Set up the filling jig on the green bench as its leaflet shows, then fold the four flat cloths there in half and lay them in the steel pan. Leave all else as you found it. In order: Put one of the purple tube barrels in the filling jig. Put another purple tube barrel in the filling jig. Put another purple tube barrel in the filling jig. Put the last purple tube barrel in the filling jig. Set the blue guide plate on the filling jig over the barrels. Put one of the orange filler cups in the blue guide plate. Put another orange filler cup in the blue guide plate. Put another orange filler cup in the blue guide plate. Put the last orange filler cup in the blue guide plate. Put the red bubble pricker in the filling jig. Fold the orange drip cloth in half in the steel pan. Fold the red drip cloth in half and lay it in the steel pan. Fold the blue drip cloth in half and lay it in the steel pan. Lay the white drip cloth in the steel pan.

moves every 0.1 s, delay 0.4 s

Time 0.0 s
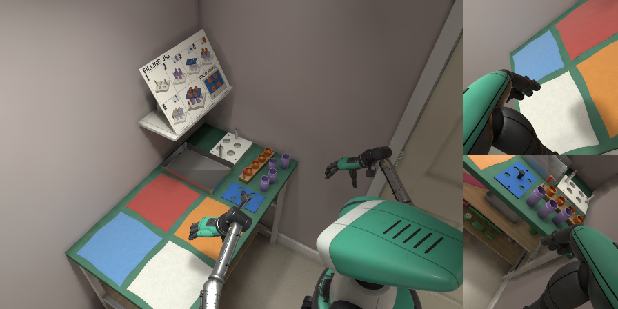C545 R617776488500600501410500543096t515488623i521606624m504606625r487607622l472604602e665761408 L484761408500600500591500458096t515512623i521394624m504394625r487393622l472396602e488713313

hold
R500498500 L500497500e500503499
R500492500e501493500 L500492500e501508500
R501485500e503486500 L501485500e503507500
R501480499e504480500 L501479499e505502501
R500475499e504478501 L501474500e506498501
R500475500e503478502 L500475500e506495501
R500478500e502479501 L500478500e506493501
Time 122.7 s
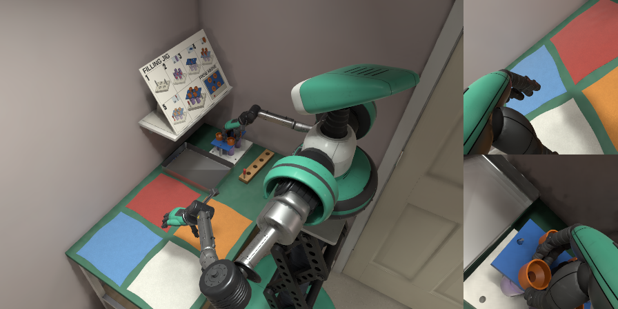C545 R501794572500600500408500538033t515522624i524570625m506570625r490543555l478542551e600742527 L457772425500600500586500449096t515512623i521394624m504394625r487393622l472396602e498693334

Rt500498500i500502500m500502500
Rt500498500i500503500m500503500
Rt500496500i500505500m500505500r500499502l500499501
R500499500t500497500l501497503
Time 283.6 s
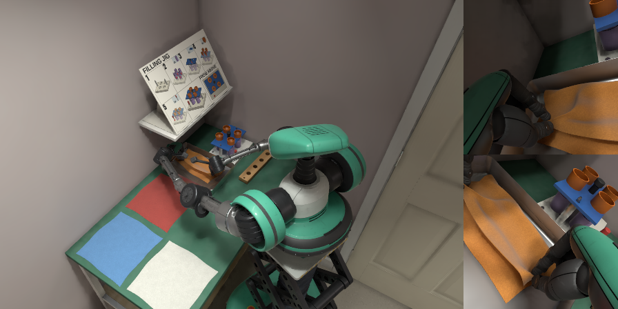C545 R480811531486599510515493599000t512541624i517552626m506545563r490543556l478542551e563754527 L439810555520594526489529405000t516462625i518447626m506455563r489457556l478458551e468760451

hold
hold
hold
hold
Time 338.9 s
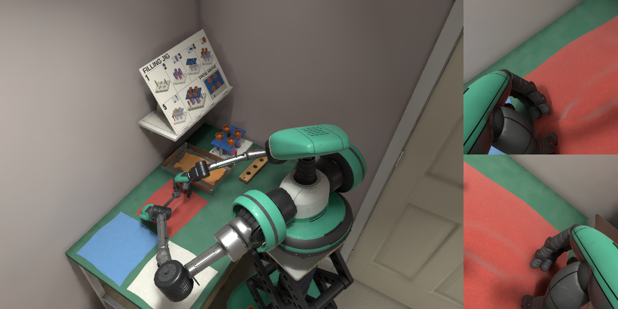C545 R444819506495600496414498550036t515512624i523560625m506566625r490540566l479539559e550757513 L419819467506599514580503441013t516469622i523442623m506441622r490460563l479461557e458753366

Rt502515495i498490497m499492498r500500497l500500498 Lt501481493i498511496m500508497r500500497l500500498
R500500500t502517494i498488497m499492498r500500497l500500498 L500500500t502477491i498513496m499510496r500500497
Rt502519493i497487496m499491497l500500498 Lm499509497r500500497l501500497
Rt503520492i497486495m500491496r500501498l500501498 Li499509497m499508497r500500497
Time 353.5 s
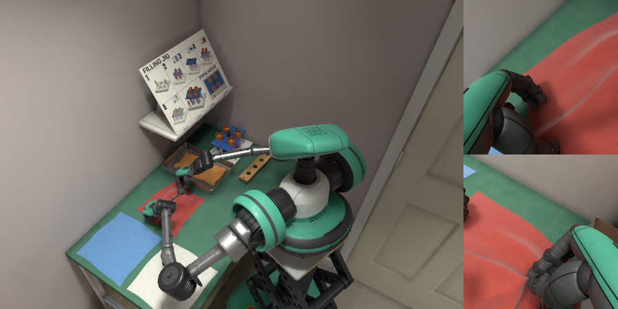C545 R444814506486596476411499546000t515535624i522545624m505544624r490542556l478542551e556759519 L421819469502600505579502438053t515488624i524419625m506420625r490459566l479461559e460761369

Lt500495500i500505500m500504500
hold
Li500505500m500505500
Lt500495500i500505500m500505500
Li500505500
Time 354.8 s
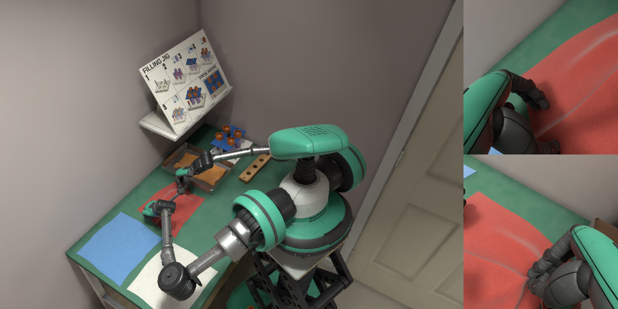C545 R444814507487596476411499546000t515535624i522545624m505544624r490542556l478542551e556759519 L421819469502600505579502438045t515488624i524432625m507423625r490459566l479461560e460761369

Li500505500
Li500505500
Li500505500m500501500
Li500505500m500501500
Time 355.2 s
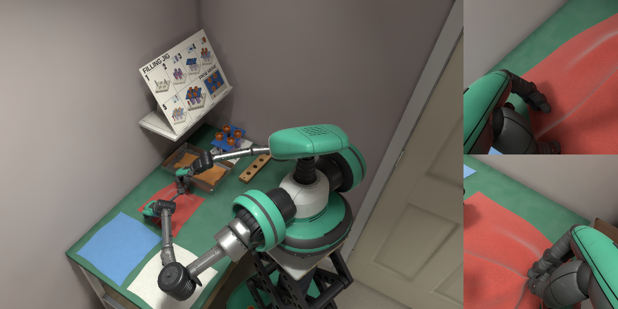C545 R444814507487596476411499546000t515535624i522545624m505544624r490542556l478542551e556759519 L421819469501600505579502438042t515489624i524438625m507424626r490459566l479461560e460761369

Li500506500
Li500506500
Li500506499
Lt500493500i499503499m500503500
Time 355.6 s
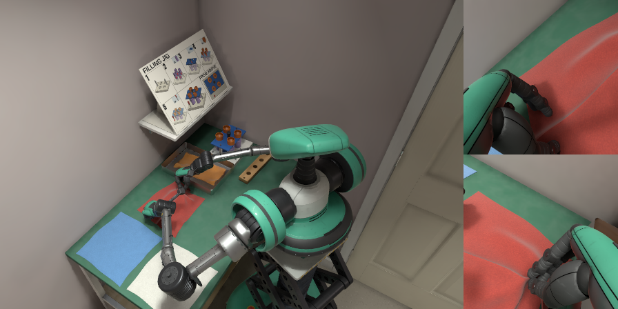C545 R444814507487596476411499546000t515535624i522545624m505544624r490542556l478542551e556759519 L421819469502600505578502438039t515488624i524444626m506423625r490459566l479461560e460761369

Lt501485499i498505498m500507499r500500498l500500498
Lt501477497i498507497m499510498r500500497
Lt501476496i498507497m499511497l501500497
Lt501477495i498507497m500509497r500500497
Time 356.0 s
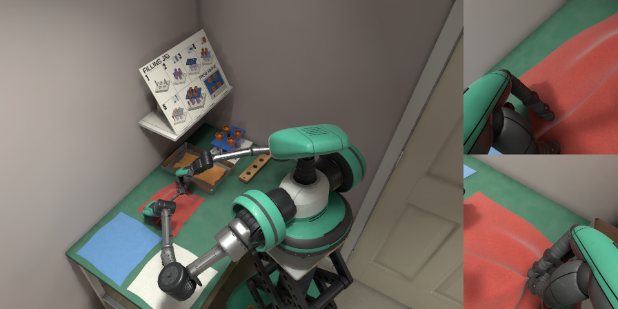C545 R444814507487596476411499546000t515535624i522545624m505544624r490542556l478542551e556759519 L421819469502600505578502438035t515488624i524451625m506423625r490459566l479461560e460761369

Lt501484496m500507499r500500497l501499498
Li499505498l500500498
Lt501486497m500504500r500500497l500500498
Lt501485496m500504499l500500498
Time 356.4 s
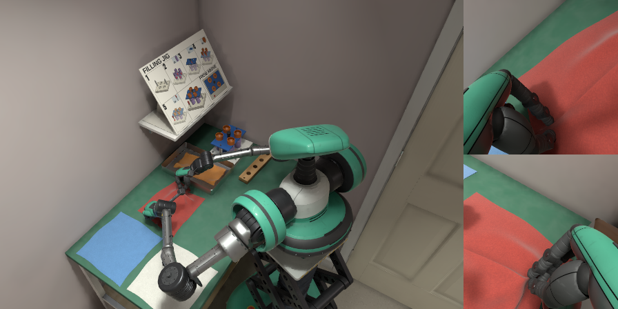C545 R444814506486596476411499546000t515535624i522545624m505544624r490542556l478542551e556759519 L421819469502600505579501438012t516472623i522458623m506434623r490459563l479461557e460761369

Lt501483496m500504500r500499497l500499498
Lm500504500l500499498
Lt501483495r500499498l500499498
Lt501483495m500502500
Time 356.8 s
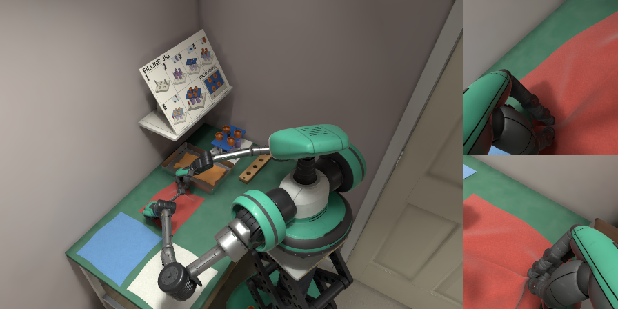C545 R444814506486596476411499546000t515535624i522545624m505544624r490542556l478542551e556759519 L421819469502600505579502438006t516470623i523457623m506440622r490459560l479460554e460761369

Lt501483495m500502500r499499499l500499499
Lr499499499
Lt501483494m500501499
Lt501482494m500501499r500499499
hold
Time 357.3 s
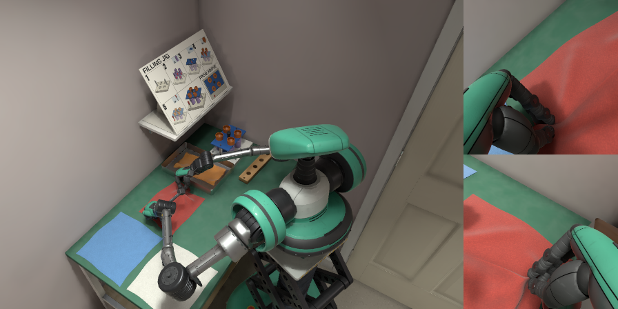C545 R444814506486596476411499546000t515535624i522545624m505544624r490542556l478542551e556759519 L421819469502600505579501438003t516469623i524457623m506445622r490458557l478459552e460761369

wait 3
R500499501 L499501500
R500498501 L499499500
R500496500 L499495500
R500494500 L499491500
R501492500501500500500 L500488500t502485495
R501491499e499492503 L500485500
R501490499501500499500e499491503 L500483500
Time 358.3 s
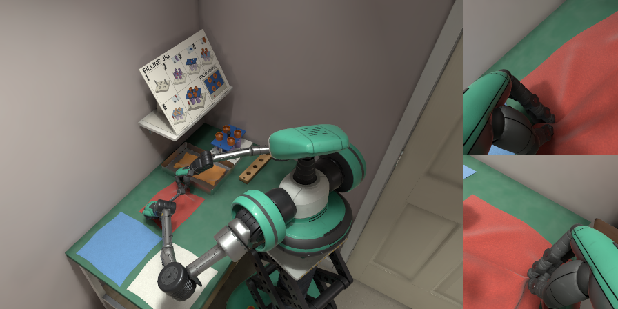C545 R444813507487596476411499546000t515535624i522546624m505544624r490542556l478542551e556759519 L421819469502600505579501438000t515466623i524456624m506446621r490457556l478458551e460761369

R501488500501500499500 L499480500
R501486499501500499500 L499478500
R501482499 L499476500500501500500
R502480498501501500500 L499475499
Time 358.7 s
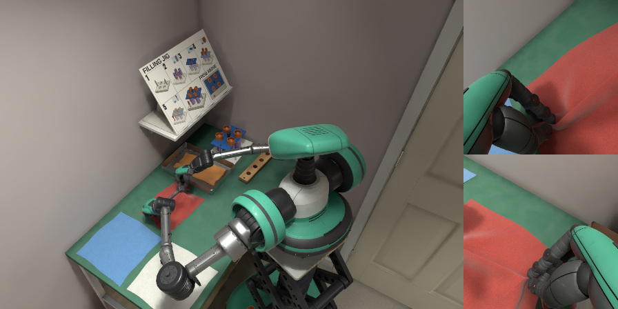C545 R444810506487596477411499546000t515535624i522546624m505544624r490542556l478542551e556757520 L421814469502600505579502438000t514464623i524455624m506446621r490457556l478458551e459759368

R502478498 L499475499500501501500
R503476497500502500500 L499475499501502501500
R503475496500502500500 L499475499501502500500
R503475496500502500500 L499475499501502500500
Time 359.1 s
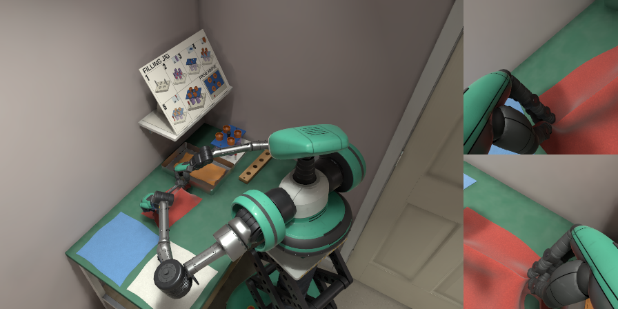C545 R444804506488597479411499546000t515535624i522546624m505544624r490542556l478542551e556754521 L420805469502600505578502438000t514464622i525455624m506446621r490457556l478458551e457754368

R504477496500503500500 L499476500501503501500
R506481495501505500500e501489504 L499481502501505501500
R508484494501507500500e502490504 L499484504502506502500
R510488493501509500500e502494504 L498488506503507502500
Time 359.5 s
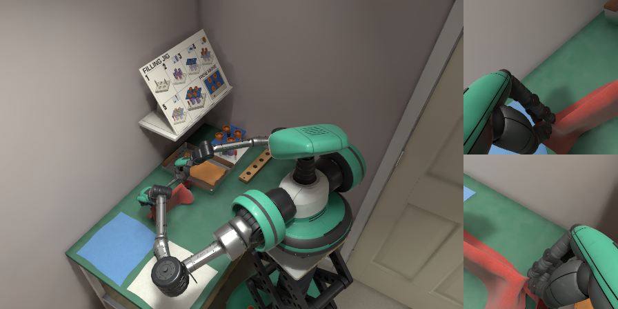C545 R445794505486597480413498549000t515535624i522546624m505544624r490542556l478542551e556751523 L420794469501600506577503436000t514464622i525455624m506446621r490457556l478458551e456747366

R511491492501511501500e502496503 L498491508504509502500
R512493491501511501500 L498492509504510503500
R512492490501511500500 L498491509504510503500m500501500
R513493490501511500500 L499492509504509503500
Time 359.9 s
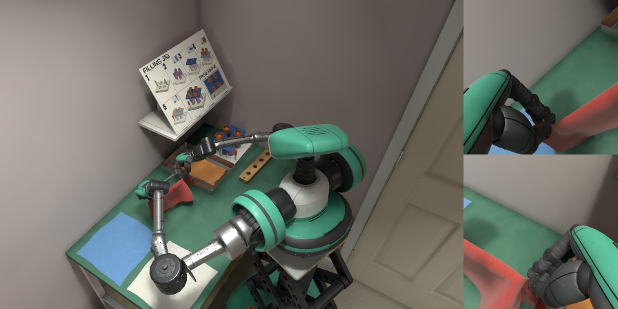C545 R448785503484597482417497555000t515535624i522546624m505544624r490542556l478542551e557746525 L419785470499600508572506431000t514463622i525455624m506446621r490457556l478458551e456741365

R512492491502511500500 L499492510505509503500
R512493492502512500500 L499494511505510502500
R511494492501512500500 L500494512504510502500
R509496493501511500500 L501496513504509502500
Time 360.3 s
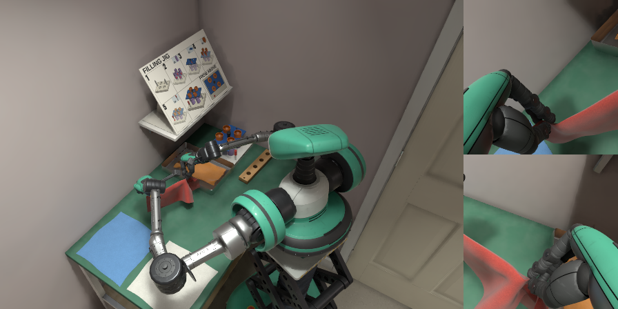C545 R453782499480597486427495568000t515535624i522545624m505544624r490542556l478542551e558745526 L418781474497599514561513422000t513463622i525455624m506446621r490457556l478458551e456741365

R508498494501511500500 L502497516505509502500
R508499495502511500500e493496494 L503499518505510502500
R507500496502511500500e492490494 L505499518505510501500
R507500496502511500500e491486494 L505499518505509501500
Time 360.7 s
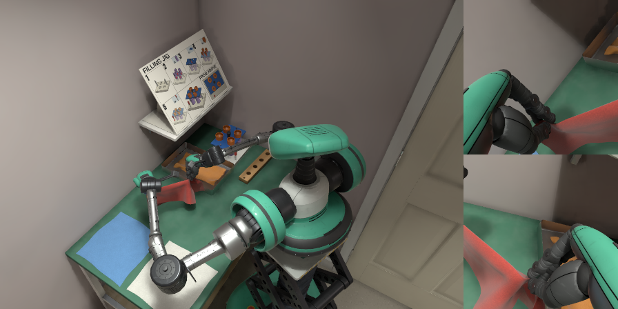C545 R458779496477597492441492580000t515534624i522546624m505544624r490542556l478542551e556744525 L418778479496598520549520415000t513463622i525455624m506447622r490457556l478458551e456746367

R507500495501511500500e491485494 L505500518505509501500
R506500496501511500500e492487493 L504500517504509501500
R505499497502510500500e493490493 L503500515504508501500
R505499497501508499500e493495493 L503499512504506501500
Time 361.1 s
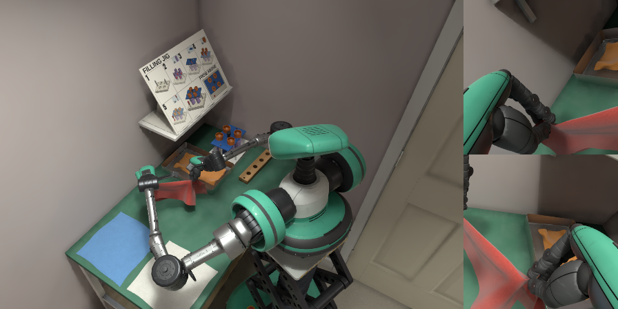C545 R461778494475597498455490589000t516534624i522546624m505544624r490542556l478542551e554742522 L419778486497596528536527411000t513463622i525455624m506447622r490457556l478458551e455754373

R505500497501507499500e496500495 L503500510503505501500
R504499497501505500500e496500495 L502499509502505501500
R503500498501504500500 L502499508502504501500
R502501499500503500500 L501500505502503501500
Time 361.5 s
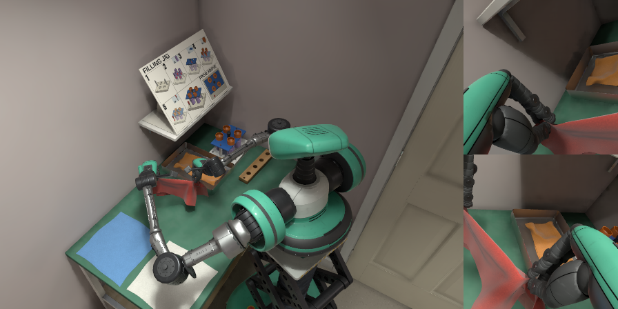C545 R463778493474597505470487595000t516534624i522546624m505544624r490542556l478542551e550737519 L420777494499594534523533408000t513463622i525455624m506446622r490457556l478458551e454760379

R502500499500502500500 L500499504
hold
hold
L499500499500500500500
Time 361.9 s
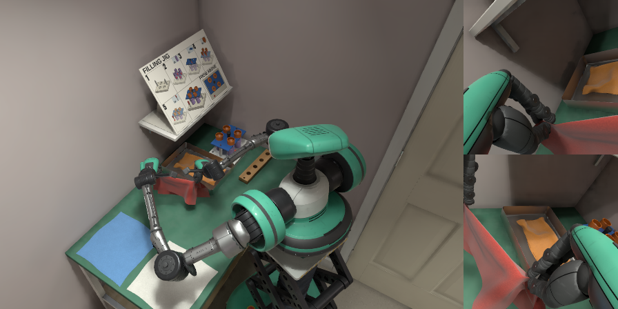C545 R465778492475596508478486597000t516534624i523546624m505544624r490542556l478542551e548737517 L422778498501593537516536408000t513463622i525455624m506446622r490457556l478458551e454763383

hold
hold
L499499500
hold
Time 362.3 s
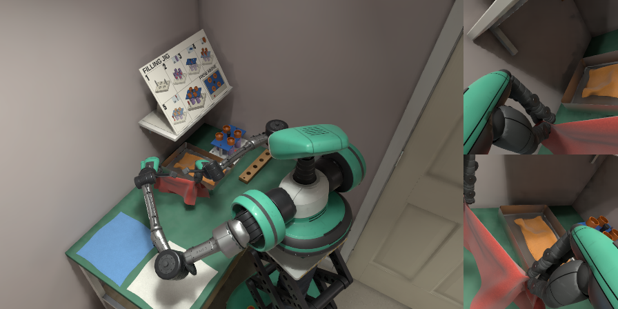C545 R465778492475596509481486597000t516534624i523546624m505544624r490542556l478542551e548737517 L422778499501593538514537408000t513463622i525455624m506446622r490457556l478458551e454764384

hold
hold
hold
hold
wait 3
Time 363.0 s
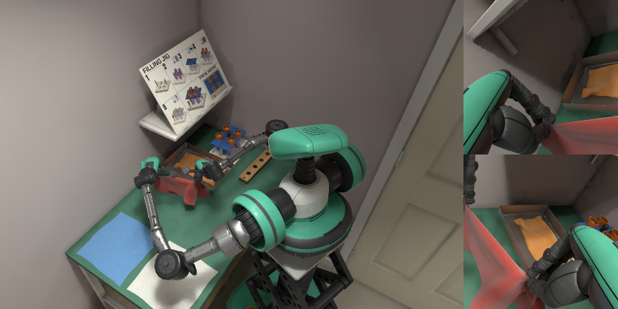C545 R465778492475596509481486597000t516534624i523546624m505543623r490542556l478542551e548737517 L422778499501593538514537408000t513463622i525455624m506446622r490457556l478458551e454764384

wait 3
R500500500 L498500498
R499500500500499499500 L498500497500498500500
R498500500501497499500 L497499495500497500500
R498500501501496500500 L497499493500497500500
R497500502501495500500 L496500492499496500500
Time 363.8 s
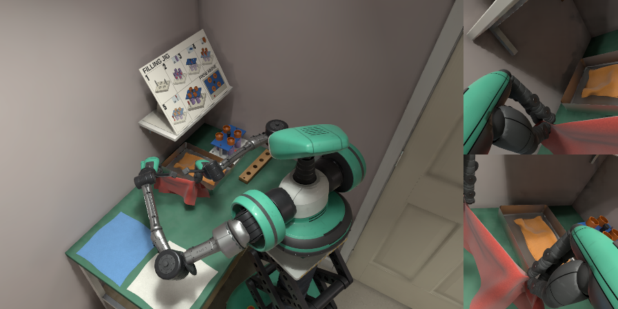C545 R465778492475596509481486597000t516534624i523546624m505543623r490542556l478542551e548737517 L422778499501593538514537408000t513463622i525455624m506446622r490457556l478458551e454764384

R496499502501494500500 L495500491499495500500
R495499502502493500500 L495500489499495500500
R494500502502492500500 L495501488499494499500
R493500503502491500500 L495500486500493499500
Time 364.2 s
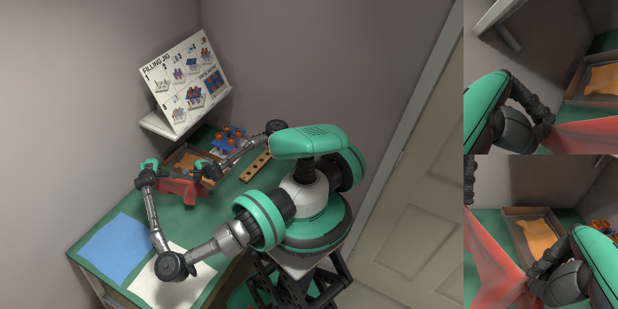C545 R464778492475597509477485596000t516534624i523546624m505543623r490542556l478542551e548737517 L421778497500593538518537409000t513463622i525455624m506446622r490457556l478458551e455763382

R492500504502491500500 L495500485499492499500
R492500504503490500500 L493500483499492499500
R491500504503489500500 L493501483499491499500
R491500504502489500500e504495505 L493501482499491499500
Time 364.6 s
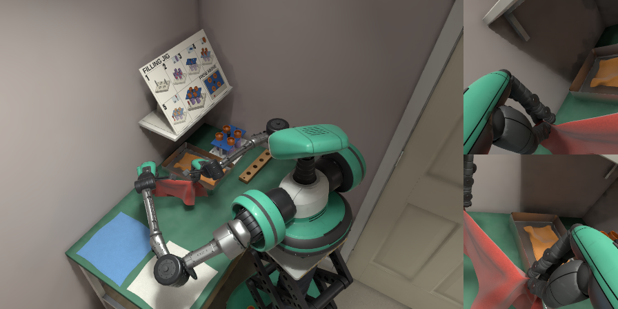C545 R462778493475596509466483593000t516534624i523546624m505543623r490542556l478542551e549736518 L419778492497593537526536410000t513463622i525455624m506446622r490457556l478458551e455760377

R490500504502489500500 L493500483499491499500
R490501505503489501500 L495501484498491499500
R489502506502489501500e505507505 L496502486498491499500
R488503507501489501500e506513505 L498504488498491499500e506506493
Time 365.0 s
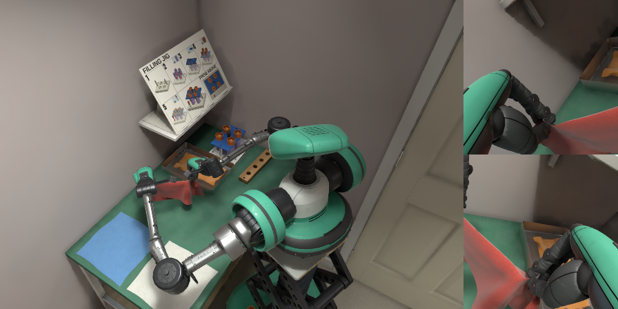C545 R458779495474596509453480586000t516534624i523546624m505543623r490542556l478542551e550735520 L416778485494593535538535414000t513463622i525455624m506446622r490457556l478458551e456754369

R487503508501489501500e505511504 L499504489498491498500
R487504509502489501500 L500504490498491498500
R487505508502489501500 L500505490498490498500
R487505508501489501500 L500504491498490499500
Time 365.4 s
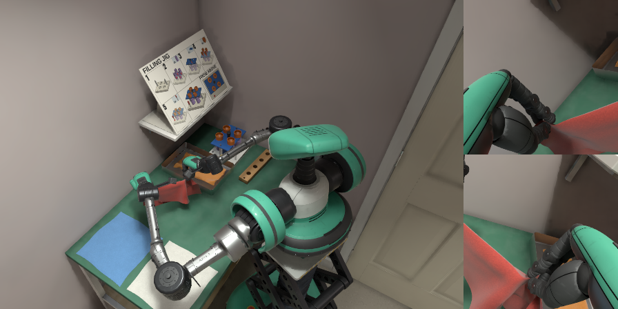C545 R453779497473596507439477576000t516534624i523546624m505543623r490542556l478542551e552735522 L414779478491594533550533420000t513463622i525455624m506446622r490457556l478458551e458749364

R487504508501489501500 L501505491498491499500
R487504508501489501500 L501505491498491498500
R487505508501489500500 L501506491498491498500
R490508507501491500500 L502508491498492499500
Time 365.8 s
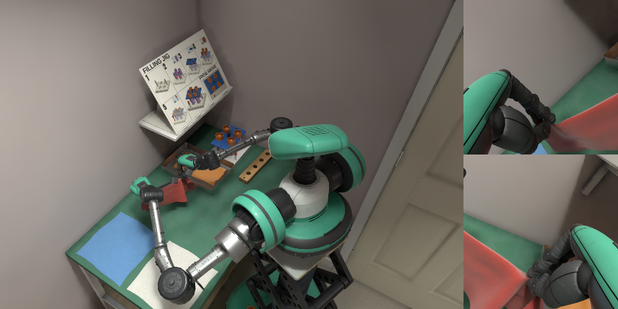C545 R447782500471596505427475564000t515534624i523546624m505543623r490542556l478542551e554738523 L414781473489595529562529427000t513462622i525455624m506446622r490457556l478458551e461754362

R493511504501493501500 L503511492498494499500
R499515501500495500500 L505514493499496499500
R504518499499497499500e503506502 L508518493499497498500
R508519497499498498500e504505503 L510518493498499498500
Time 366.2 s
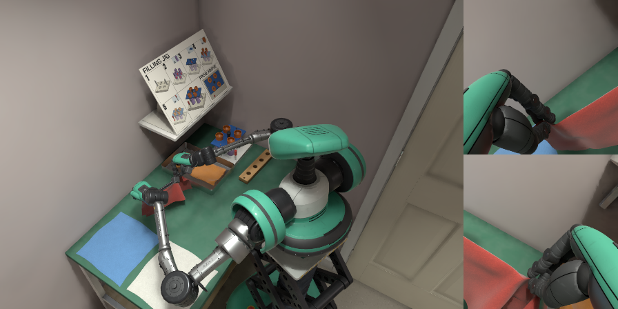C545 R441784503471596502418474551000t515535624i523546624m505543623r490542556l478542551e554740523 L414784469488596525572526436000t513462622i525455624m506446622r490457556l478458551e463757361

R511518494498499497500e505506503 L512518492497500497500
R514518492498500496500e505506503 L513517491497500497500
R515516492498500495500 L514516491497500497500
R515516492497500494500 L515516491496500496500
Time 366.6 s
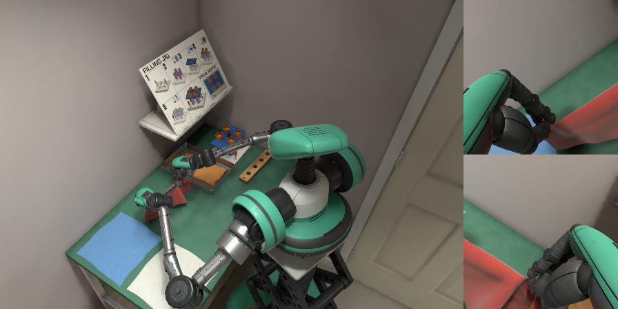C545 R441791503471596499414475545000t515535624i523546624m505543623r490542556l478542551e555742523 L417791466489597523576523440000t513462622i525455624m506446622r490457556l478458551e466762360

R515516492496500494500 L515515491496500495500
R515516491496500494500 L515515491497500495500
R515516491497500494500 L514516490496500496500
R514515492497500495500 L514515491496500496500
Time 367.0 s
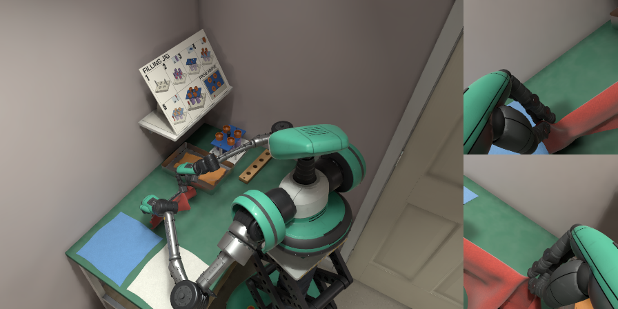C545 R446798500477597496412481545000t515535624i523546624m505543623r490542556l478542551e557745525 L423798463493598519577517439000t513462622i525455624m506446622r490457556l478458551e470765358

R513514492497500496500 L513514492497500496500
R512513493498500497500 L511513492
R511512494498500497500e503502502 L510511493498500499500
R509510495 L509510494
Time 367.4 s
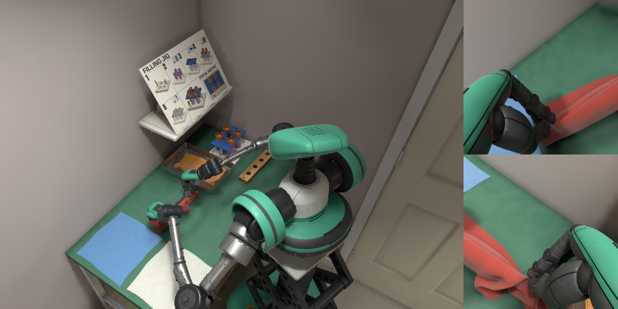C545 R453806495486599491411491545000t515535624i523546624m505543623r490542556l478542551e558748525 L430805459500599513578508438000t513462622i525455624m506446622r490457556l478458551e474767356

R508508496 L507509495
R507508497 L506507496500501499500
R505507498 L505506497
R503504498 L504504498500500500500
